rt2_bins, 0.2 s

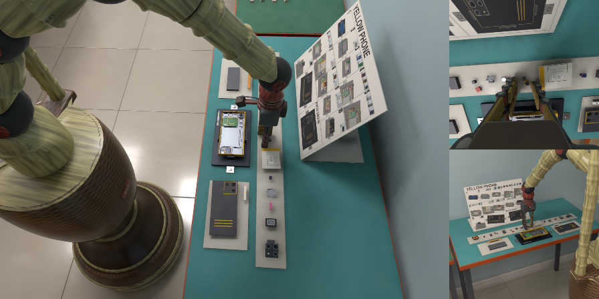R 611 230 25, 0 0 -100, 10 -99 0, 33. Base. Camera 612 -294 835, -13 49 -86, 98 19 -3

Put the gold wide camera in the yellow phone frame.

0 128 128 128 128 128 128 210 128 128 128
